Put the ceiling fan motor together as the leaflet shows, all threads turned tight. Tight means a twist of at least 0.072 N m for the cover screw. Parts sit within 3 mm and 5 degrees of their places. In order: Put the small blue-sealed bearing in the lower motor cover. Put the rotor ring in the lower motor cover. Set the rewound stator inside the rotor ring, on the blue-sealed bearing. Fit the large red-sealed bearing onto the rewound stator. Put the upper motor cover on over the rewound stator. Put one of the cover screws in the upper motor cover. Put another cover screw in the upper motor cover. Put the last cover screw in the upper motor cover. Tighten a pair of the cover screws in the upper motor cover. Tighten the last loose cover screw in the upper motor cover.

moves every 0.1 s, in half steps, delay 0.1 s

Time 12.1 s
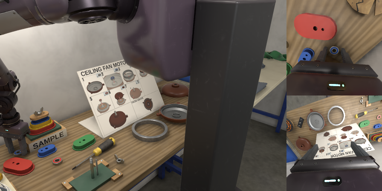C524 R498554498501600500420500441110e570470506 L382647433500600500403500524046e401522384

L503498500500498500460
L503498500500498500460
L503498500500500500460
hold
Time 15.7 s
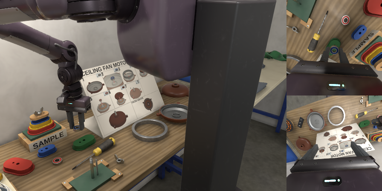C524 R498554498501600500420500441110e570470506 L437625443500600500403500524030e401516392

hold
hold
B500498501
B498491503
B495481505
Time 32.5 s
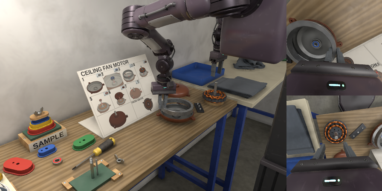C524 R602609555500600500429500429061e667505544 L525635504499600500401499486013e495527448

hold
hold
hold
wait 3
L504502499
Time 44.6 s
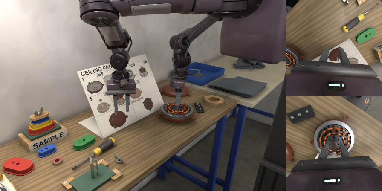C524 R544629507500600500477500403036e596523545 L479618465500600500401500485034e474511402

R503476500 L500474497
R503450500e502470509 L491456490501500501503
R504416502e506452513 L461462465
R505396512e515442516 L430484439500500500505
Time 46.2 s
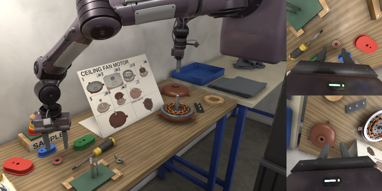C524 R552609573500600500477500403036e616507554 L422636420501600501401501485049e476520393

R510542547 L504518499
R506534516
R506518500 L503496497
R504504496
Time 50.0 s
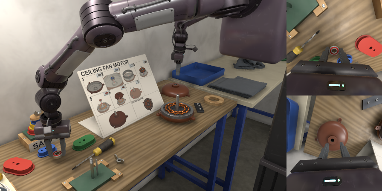C524 R554618582500600500477500403036e613511553 L426635424500600501401500485033e475516388

L594458564
L602472570
L602476570
L602476570e494492524
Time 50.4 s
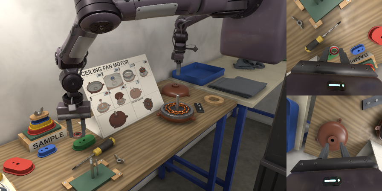C524 R554618582500600500477500403036e613511553 L446626437500600500401500485033e476512385

L602476570
L601476569
L601478569
L601478569e495504561
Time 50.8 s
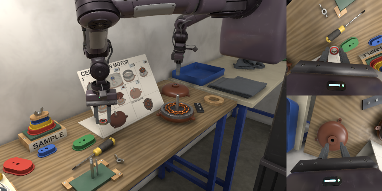C524 R554618582500600500477500403036e613511553 L467621453500600500401500485033e475511392

L601476569e496502568
L599476570e499504578
L601476569e505508584
L601476569e510506590
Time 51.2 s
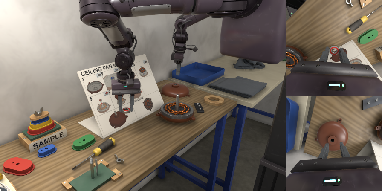C524 R554618582500600500477500403036e613511553 L489616468500600500401500485033e474512407

L601478566
L601476569
L599476567
L598476568e541502600
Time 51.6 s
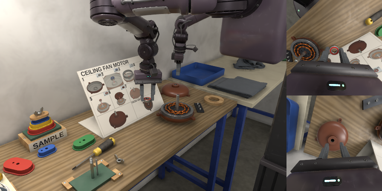C524 R554618583500600500477500403036e613511553 L511611484500600500401500485033e479514427

L599476567e549482604
L599476567e559476603
L595482565
L582504556
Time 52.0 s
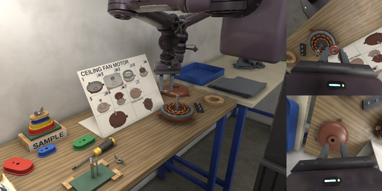C524 R554618583500600500477500403036e613511553 L532607499500600500401500485033e491511448

L563528541
L534538521
L511534504
L500518497
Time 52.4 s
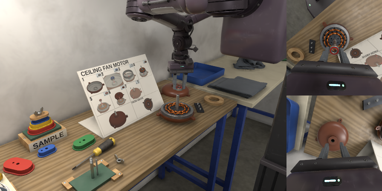C524 R555618583500600500477500403036e613511553 L544612508500600500401500485033e499516456

L499504496
hold
hold
hold
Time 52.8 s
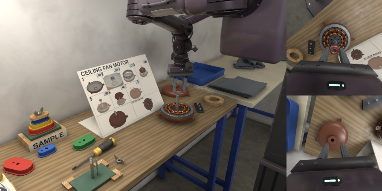C524 R554618583500600500477500403036e613511553 L544614507500600500401500485033e499517456

hold
L499500496
L496500496
hold
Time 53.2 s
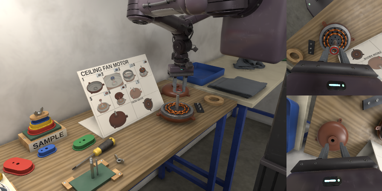C524 R554618583500600500477500403036e613511553 L544614507500600500401500485033e499517456

L499498496
hold
hold
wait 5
L499508496
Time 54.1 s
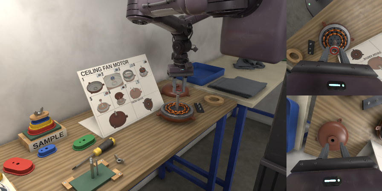C524 R554618583500600500477500403036e613511553 L543614507500600500401500485033e499517455

L496518496
L498526494
L500530497
L500542497e515518508
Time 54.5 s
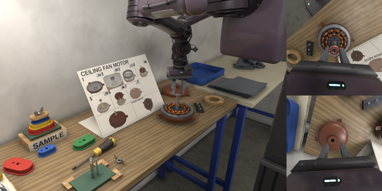C524 R554618583500600500477500403036e613511553 L543618507500600500401500485033e499519455

L500552497
L500548497
L502536496
L499524496
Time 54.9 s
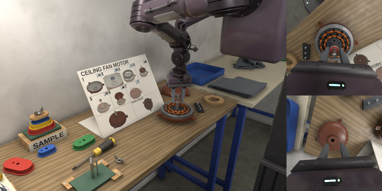C524 R554618583500600500477500403036e613511553 L543629507500600500401500485033e503525456

L499518496
L500510497
hold
hold
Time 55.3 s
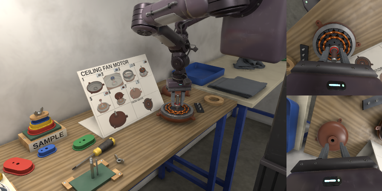C524 R554618583500600500477500403036e613511553 L543632507500600500401500485033e503526456

hold
L502500496
L502498496500500500515
hold
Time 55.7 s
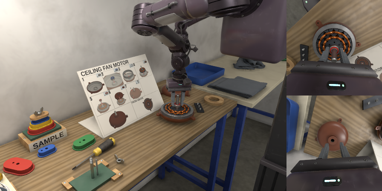C524 R554618583500600500477500403036e613511553 L543632507500600500401500485033e503526456

hold
hold
hold
hold
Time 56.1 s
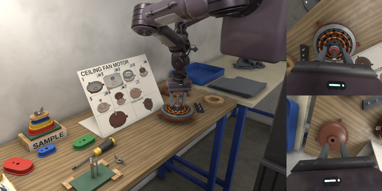C524 R554618583500600500477500403036e613511553 L543632507500600500401500485048e503526456

R500498497500498500504 L499494496
R499496499500488500500 L499474496
R499496501501474499518 L499448499
R495504507503454500500 L497416497e482452500
R492516509500436500514 L495394488e473438494
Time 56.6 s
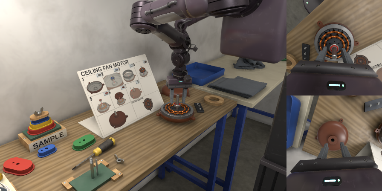C524 R554618584500600500492500400054e611511553 L543624507500600500401500485048e500520455

R492530509500440500500 L476404460
R494540508501454501500 L453432429
R497538503500474500500 L439468407
R497524497 L430494397
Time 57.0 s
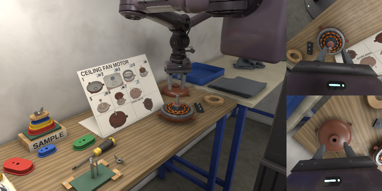C524 R552625586500600500531500405062e605515550 L536606497500600501401500485048e487511443

R502510496 L429506392e442490399
R503502495503500500500 L431506395e451488394
L433504397e460490386
L431506395e469488378
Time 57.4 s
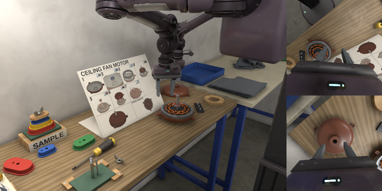C524 R552628586500600500533500406062e604516550 L520607475500600501401500485048e476509419

L431506395
L431508398
L439524407
L451540423
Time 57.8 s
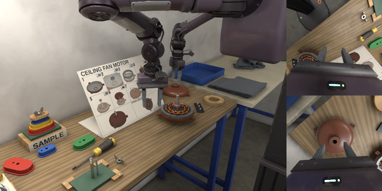C524 R552628586500600500533500406062e604516550 L505609452500600501401500486048e474508390

L472542456
L490536485
L500520497
hold
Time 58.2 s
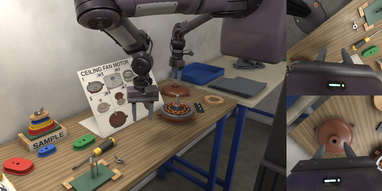C524 R552628586500600501533500405062e604516550 L500618444500600500401500485048e476511385

L503498500
R503496497
hold
hold
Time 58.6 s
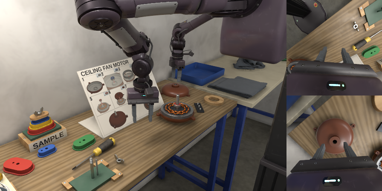C524 R552628586500600500533500405062e604516550 L500618444500600500401500485048e476511385

L503500500
Le498492515
L503498500
hold
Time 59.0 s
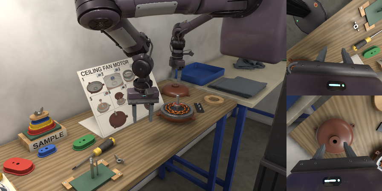C524 R552628586500600500533500405062e604516550 L500618444500600500401500485048e475510386

hold
hold
R503510497 L501500499
R503524497
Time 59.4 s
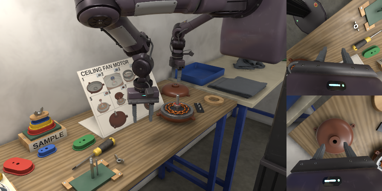C524 R552629586500600501533500405062e604516550 L500618444500600500401500485048e475509386

R504534496
R503538495
R502532496
R503522497
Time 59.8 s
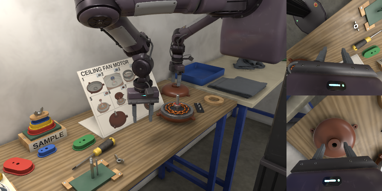C524 R552636585500600500533500405062e602521548 L500618445500600500401500485048e475509386

hold
R503500497
R501498499499500501460
R503498497499500501460
